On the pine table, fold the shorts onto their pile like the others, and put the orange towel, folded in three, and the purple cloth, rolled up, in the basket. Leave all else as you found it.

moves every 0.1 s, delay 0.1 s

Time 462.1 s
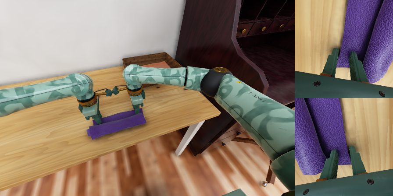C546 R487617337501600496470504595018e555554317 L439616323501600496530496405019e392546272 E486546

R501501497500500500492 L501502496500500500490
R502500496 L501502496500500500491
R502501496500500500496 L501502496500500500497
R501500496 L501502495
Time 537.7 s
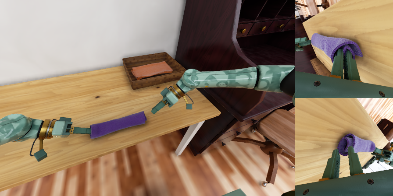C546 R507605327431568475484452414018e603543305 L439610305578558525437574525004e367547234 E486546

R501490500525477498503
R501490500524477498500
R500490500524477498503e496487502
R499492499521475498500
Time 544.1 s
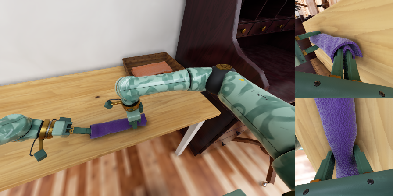C546 R484615317500600500470501595038e557552318 L439610305578558525437574525004e367547234 E486546

R500499500501500500497
hold
R500500500500500500497
hold
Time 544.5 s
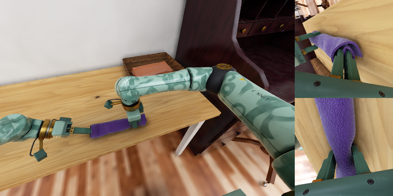C546 R484615317500600500470500595033e557551318 L439610305578558525437574525004e367547234 E486546

R500500499500500500497
hold
hold
hold
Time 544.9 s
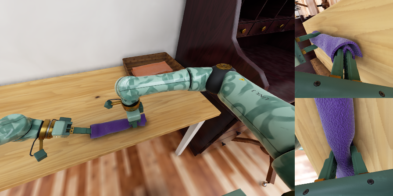C546 R484615317500600500470500595028e557551318 L439610305578558525437574525004e367547234 E486546

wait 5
L500499499500500500510
L500499499500500500507
hold
L500500500500499500497
L500500500500500500494
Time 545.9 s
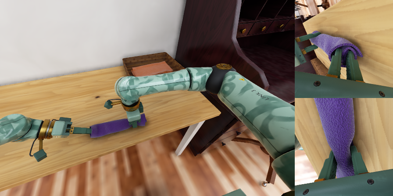C546 R484615317500600500470500595028e557551318 L439610305578558525437574525011e367547234 E486546

L501500499500500500503
L501499500
hold
L499499499
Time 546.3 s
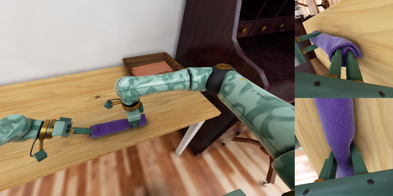C546 R484615317500600500470500595028e557551318 L439610305578558525437574525011e367547234 E486546

L496500498
L492499497501501501500
L490499497
L489499496502501501500
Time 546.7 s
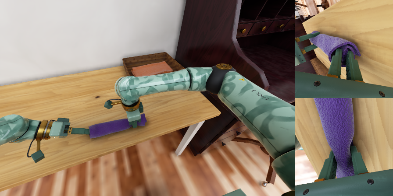C546 R484615317500600500470500595028e557551318 L437610304577558525437573526011e366547233 E486546

L489499496
L489498496502502501500
L487497496503503502500
L484495495504503503500
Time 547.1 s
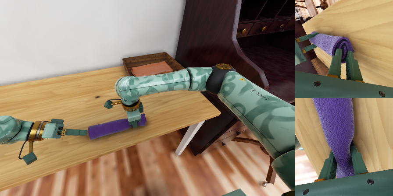C546 R484615317500600500470500595028e557551318 L432610303577558525436571529011e366547229 E486546

L482494494504504503500
L484494494504504503500
L490496497
L496498499501501501500
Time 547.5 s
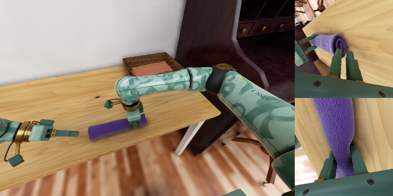C546 R484615317500600500470500595028e557551318 L425608301576560524435567537011e365546224 E486546

L500500499
hold
L501499499501502501504
L500496499508509507500
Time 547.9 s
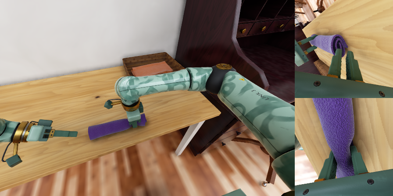C546 R484615317500600500470500595028e557551318 L425608300576561524435566537011e364546224 E486546

L500492499515518513506
L499490499518522515500
L499489499519523516503
L499490499519523516500e501490506
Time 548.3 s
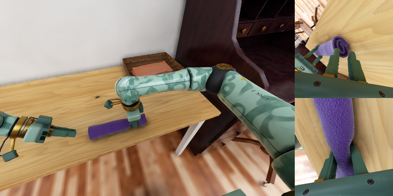C546 R484615317500600500470500595028e557551318 L424604300570569519439544565021e364545225 E486546

L499490499519524516504
L499489500518524516500
L499490500518523516503
L501492500516525514500
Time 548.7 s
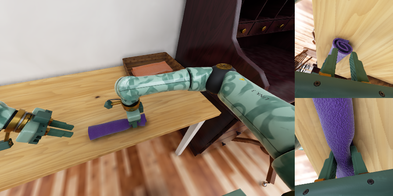C546 R484615317500600500470500595028e557551318 L424600300558579517460510591028e365541226 E486546

L503495499513528513503
L504496500511530512500
L504497500510529512503
L504496500510529512500
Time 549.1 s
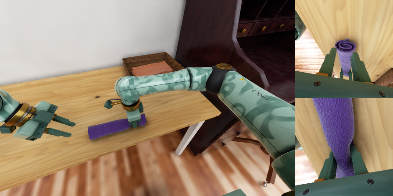C546 R484615317500600500470500595028e557551318 L425598300549587511500487599034e366539230 E486546

L504496500511529513503
L504496501511530513500
L504496501511530512503
L504496501511529512500
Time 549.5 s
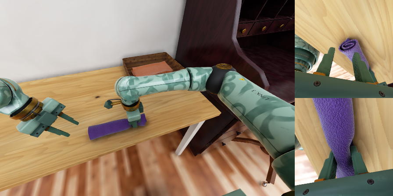C546 R484615317500600500470500595028e557551318 L427596301535593507545477586040e368538237 E486546

L504496502511529512504e505494512
L506497502508530510500e506494514
L508500501505531507504e508498517
L509501502503532506500
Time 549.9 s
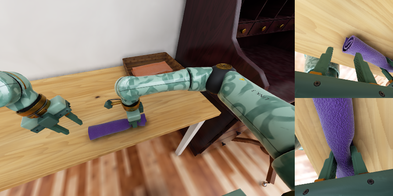C546 R484615317500600500470500595028e557551318 L429595302524597507580477555048e370536242 E486546

L509501502503532507504
L510501502503532507500
L510501502504532507504
L509501502504532506500
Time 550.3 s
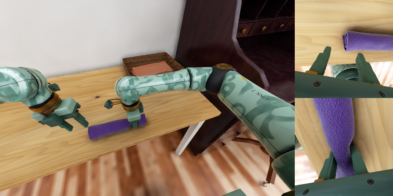C546 R484615317500600500470500595028e556551318 L433596302516599501598484511056e373536250 E486546

L509500502503532506504
L509500503503532507500
L510501503504532507506
L513504503503533505500
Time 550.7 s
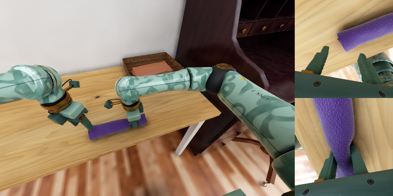C546 R484615317500600500470500595028e557551318 L437596304507600501593494463066e378536256 E486546

L515507504501534503506
L517509505500535502500
L517510505500535502506
L517510505501535502500
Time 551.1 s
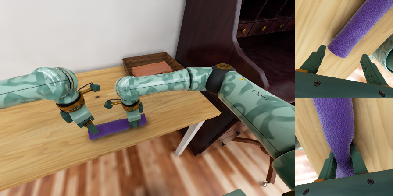C546 R484615317500600500470500595028e557551317 L443600306503600500564498423078e383540263 E486546

L516508504501533502500
L511505503501521502500
hold
hold
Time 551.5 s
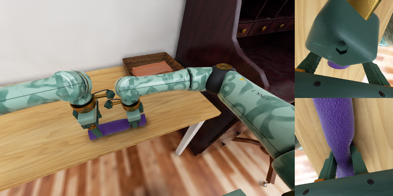C546 R484615317500600500470500595028e556551318 L448603307500600500530500405078e388544268 E486546

hold
L500507499500500500497
L500516500500500500496
L500521500
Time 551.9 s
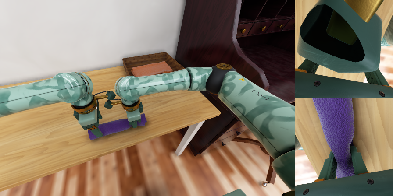C546 R484615317500600500470500595028e556551318 L448605307500600500530500405074e388545268 E486546

L500520500
L500516500
L500511500
L500510500
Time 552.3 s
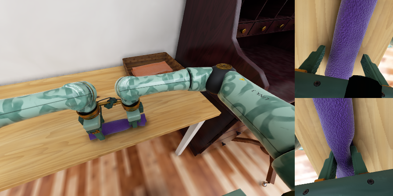C546 R484615317500600500470500595028e557551318 L448613308499600500530500405074e389550268 E486546

L501509500500500499486
L501506499
L500501498500500500487
L500499498
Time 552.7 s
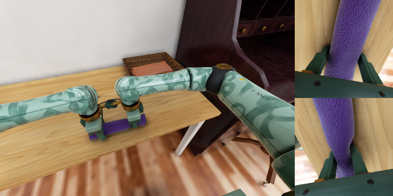C546 R484615317500600500470500595028e557551318 L448616307500600500530500405050e389553268 E486546

L501499498500500500490
L501499497
L501499497500500500490
L501498498500500500490
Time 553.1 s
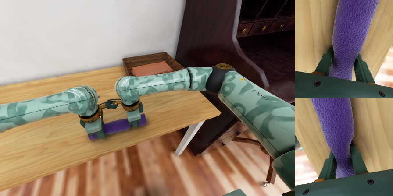C546 R484615317500600500470500595028e557551318 L448616306500600500530500405031e389553268 E486546

L500497498500500500504
L500497499
hold
hold
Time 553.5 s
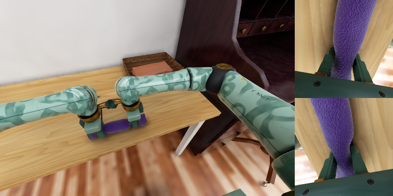C546 R484615317500600500470500595028e557551318 L448615306500600500530500405034e388552268 E486546

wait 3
L501498499500500500497
L501497498500500500509
L500498498500500500497
hold
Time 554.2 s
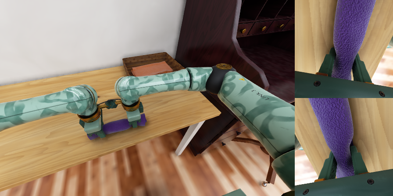C546 R484615317500600500470500595028e557551318 L449614306500600500530500405033e388552268 E486546

L500500500
L500500500500500500497
hold
L500499500500500500497
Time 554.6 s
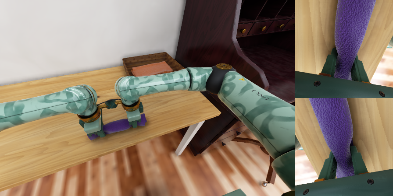C546 R484615317500600500470500595028e557551318 L449614306500600500530500405026e388552268 E486546

hold
hold
L500500499501500500497
hold
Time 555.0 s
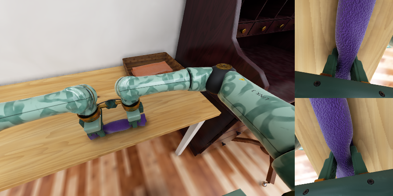C546 R484615317500600500470500595028e557551318 L449614306500600500530500405022e388552268 E486546

hold
hold
R501494500 L500494500
R501487500 L500488500
R500484500500500500497 L499484500
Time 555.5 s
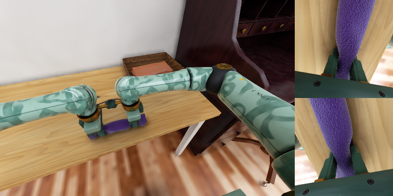C546 R484614317500600500470500595027e557551318 L449613306500600500530500405021e388551268 E486546

R500482501500500500496 L499482500500500501497
R499474503 L498474503500500501496
R498465506 L498465506499500500509
R498461508 L497460508500500500497
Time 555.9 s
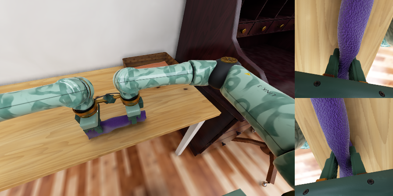C546 R484606318500600500470500595024e557545318 L448605306500600500530500405018e388545268 E486546

R498461508500499500500 L497461507
R498460508 L497461507
R498463507 L498464507
R499477504 L499477504
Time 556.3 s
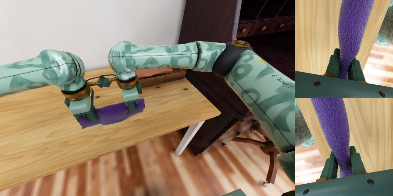C546 R483589321500600500470500595024e556534318 L447589310500600500530500405016e388534268 E486546

R500492501 L499491501
R500499500
hold
hold
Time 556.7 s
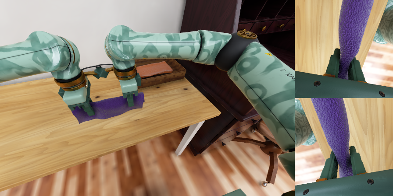C546 R483583323500600500470500595024e556530317 L447583311500600500530500405016e389531268 E486546

hold
L500500500
hold
hold
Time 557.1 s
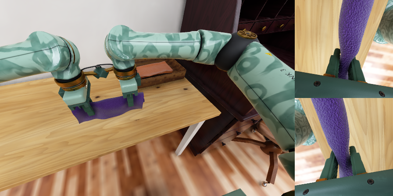C546 R483583323500600500470500595024e555530317 L447583311500600500530500405016e389531268 E486546

hold
hold
hold
hold
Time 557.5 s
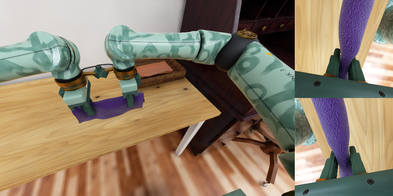C546 R483583323500600500470500595024e555530317 L447583311500600500530500405016e389531268 E486546

hold
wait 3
B501499500
B503498498
B506497497
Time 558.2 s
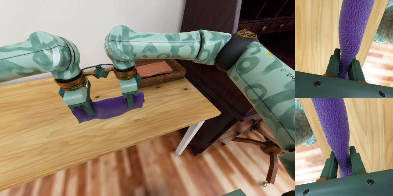C546 R483583323500600500470500595024e556530318 L447583311500600500530500405016e389531268 E486546

B508496496
B510494495
B512493493
B515491492
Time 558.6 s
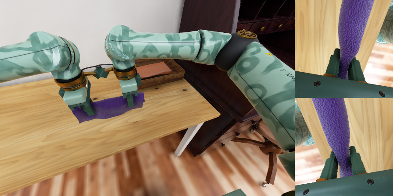C546 R483583323500600500470500595024e556530317 L447583311500600500530500405016e389531268 E486546

B517490492
B518490491
B519489490
B520488490
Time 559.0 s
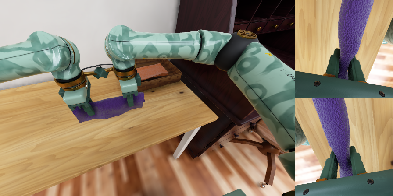C546 R483583323500600500470500595024e555530317 L447583311500600500530500405016e389531268 E486546

B521488489
B522488489
B522487489
B521487489
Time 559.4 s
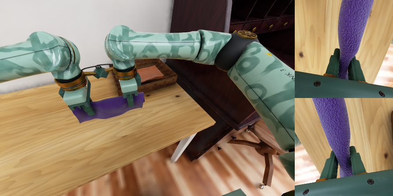C546 R483583323500600500470500595024e555530317 L447583311500600500530500405016e389531268 E486546

B520488489
B520489490
B519489491
B518490491
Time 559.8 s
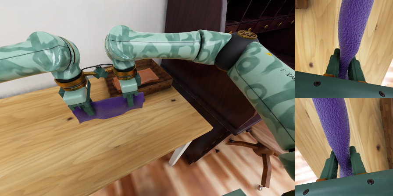C546 R483583323500600500470500595024e555530317 L447583311500600500530500405016e389531268 E486546

B516491491
B514492492
B511493494
B509494496
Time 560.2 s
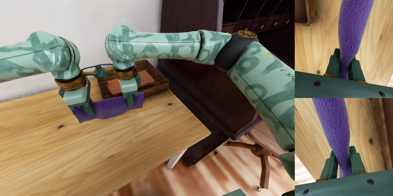C546 R483583323500600500470500595024e555530317 L447583311500600500530500405016e389531268 E486546

B507496496
B505497497
hold
hold
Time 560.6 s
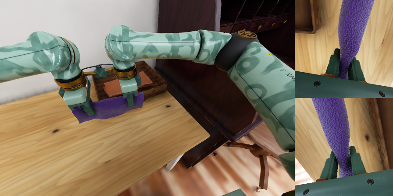C546 R483583323500600500470500595024e555530317 L447583311500600500530500405016e389531268 E486546

hold
hold
hold
hold
R503499514501499500500 L504499513501499500500
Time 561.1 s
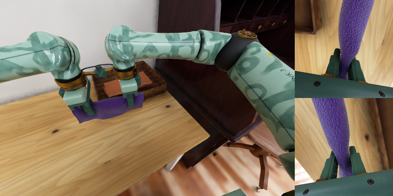C546 R483583323500600500470500595024e555530317 L447583311500600500530500405016e389531268 E486546

R506499530502497501500 L508499526502497501500
R509500538502497501500 L511500533502497501500
R509499538502497501500 L511500534502497501500
R507498536503497501500 L510499533503497501500
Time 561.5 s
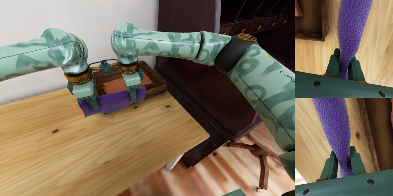C546 R485583333499600501467498594024e557532318 L449583320499600502533502406016e395531273 E486546

R507499537503497501500 L510499533503496501500
R507500537503497501500 L511499533503496501500
R508499537503497501500 L511499533503497501500
R508498537503497502500 L511499533503497501500
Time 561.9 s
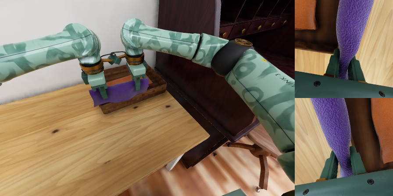C546 R488583348498600504463495593024e556535318 L453583334498600505538505408016e405532280 E486546

R507499536503497502500 L510500532503497501500
R507499537504497501500 L510500533503497501500
R506498537504496501500 L510499533503497501500
R506498537503496501500 L511499534503496501500
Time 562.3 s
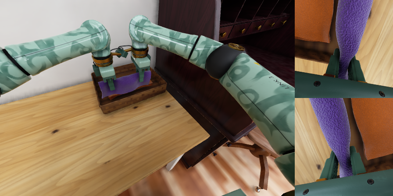C546 R492583364496600507458492591024e553537318 L457583348496600507542509410016e418533285 E486546

R506499535503497501500 L510500531503497501500
R504499522 L507500519
hold
L500498501501499500500
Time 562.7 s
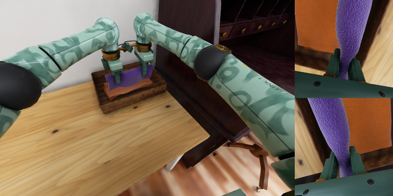C546 R495583377495599510455489588024e544538316 L461583360494599510545511411016e434534289 E486546

hold
R500500500 L501499500501500500500
hold
hold
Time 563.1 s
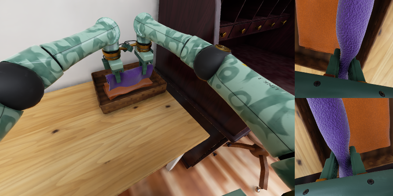C546 R495583378495599511455488588024e544538317 L461583360494599510546512412016e435534289 E486546

hold
hold
hold
R496508509506501503500 L495509510505501503500
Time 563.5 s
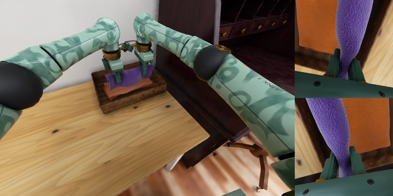C546 R495583378495599511455488588024e544538317 L461583360494599511545512412016e434534289 E486546

R492518518511502506500 L491519520511501505500
R490524523513502507500 L490524525513502506500
R490523522513502507500 L490523524513502506500
R493519515510501505500 L493520517510501505500
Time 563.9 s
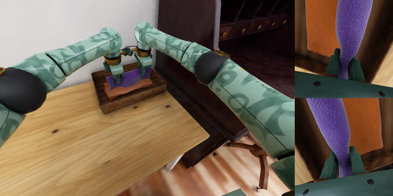C546 R492589384489597522458475587024e546542317 L458589367489597522543525413016e434538289 E486546

R496517509506500503500 L496517509506501503500
R497516506 L498516506504500501500
R498516504502500501500 L498516504
R501513497500500500500 L501514497499500499500
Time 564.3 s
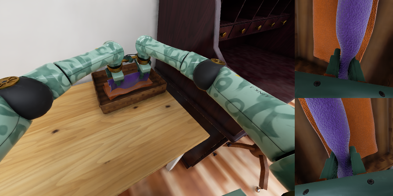C546 R490597389485594532459465584024e546548317 L455597372484593532541536416016e434543289 E486546

R505511491497500498500 L505511490496500498500
R506509487494500497500 L507508487495500498500
R506509486494500497500 L507509486494500497500
R506507486493500497500 L506508486493500497500
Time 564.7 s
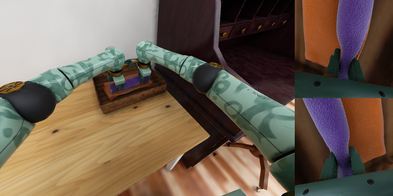C546 R491603386486595528459469586024e547550317 L457603370486595528541531414016e434546289 E486546

R507505486492500496500 L506505486492500496500
R506504486492500496500 L507503486492500496500
R506504486492500496500 L506504486492500496500
R506505487493500496500 L506505487493500497500
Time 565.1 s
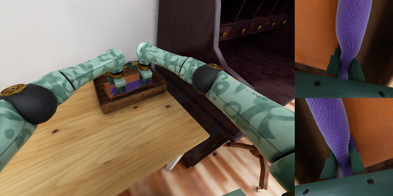C546 R494606381491598518458480588024e547551317 L460606364491598518543520412016e435547289 E486546

R506506488493500497500 L506506488493500497500
R506506489494500497500 L506506489493500497500
R505505490494500497500 L505505490494500497500
R503503493496500498497 L502503493
